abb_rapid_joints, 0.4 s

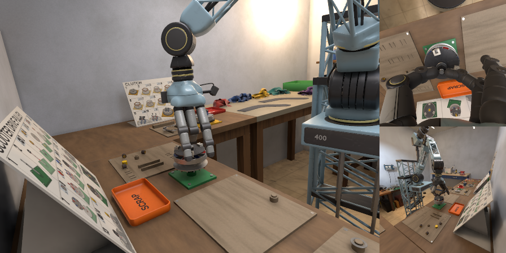R joints -6 23 -45 115 22 50 -114, 543 -289 110, 1 0 -100, 45 89 1, 11, tips 0 -20 158, 30 95 176, 0 14 160, -30 101 174. Torso joints 390. Base. Camera 950 186 321, -64 -73 -26, -73 67 -9
MoveAbsJ [-6.3,23.5,-45.4,114.7,22.1,50.4,-114.4], vmax, fine, tool0;
g_MoveTo 11.2;
Set_thumb [0.0,-20.4,158.3];
Set_index [30.3,95.1,176.3];
Set_middle [0.0,14.2,160.0];
Set_ring [-30.3,100.5,174.4];
Set_torso [389.8];
Set_base [0.0,0.0,0.0];

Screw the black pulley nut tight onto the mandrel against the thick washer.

MoveAbsJ [-14.4,28.0,-56.7,114.4,29.2,53.2,-76.5], vmax, fine, tool0;
g_MoveTo 0.0;
Set_thumb [0.0,-14.2,154.8];
Set_index [30.3,94.7,176.5];
Set_middle [0.0,4.3,154.8];
Set_ring [-30.3,100.2,174.5];
